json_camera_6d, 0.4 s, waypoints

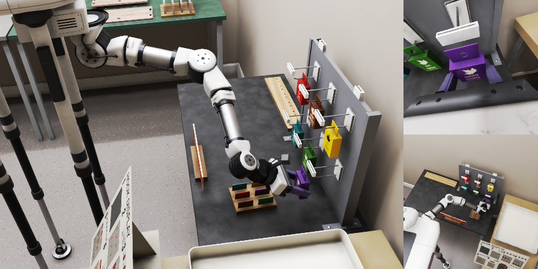R 313 159 1286, 87 31 38, 12 62 -78, 56. Base. Camera 1769, -5 -78 -62
{"arm": {"position": [0.313, 0.159, 1.286], "rotation": [0.479, -0.720, -0.502, 0.118, 0.619, -0.776], "gripper": 0.056}, "base": [0.000, 0.000, 0.000]}

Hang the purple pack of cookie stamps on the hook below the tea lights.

{"arm": {"position": [0.344, 0.172, 1.301], "rotation": [0.471, -0.724, -0.504, 0.127, 0.621, -0.774], "gripper": 0.052}, "base": [0.000, 0.000, 0.000]}
